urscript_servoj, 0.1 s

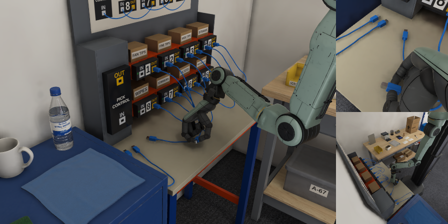R joints 11 2 100 27 -98 -16, 460 45 30, -47 26 -84, 86 36 -37, 0, tips 22 41 128, 25 67 130, 8 53 76, -14 50 68. Torso joints 735. Base. Camera -176 830 714, 63 -61 -48, -69 -72 2
servoj([0.1934, 0.0390, 1.7499, 0.4628, -1.7135, -0.2875])
rq_move(254)
set_thumb([0.022, 0.041, 0.128])
set_index([0.025, 0.067, 0.130])
set_middle([0.008, 0.053, 0.076])
set_ring([-0.014, 0.050, 0.068])
set_torso([0.735])
set_base([0.000, 0.000, 0.0000])

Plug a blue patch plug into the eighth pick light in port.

servoj([0.1716, 0.0542, 1.7394, 0.4263, -1.7434, -0.1516])
rq_move(255)
set_thumb([0.025, 0.059, 0.119])
set_index([0.028, 0.051, 0.120])
set_base([0.000, 0.000, -0.0001])
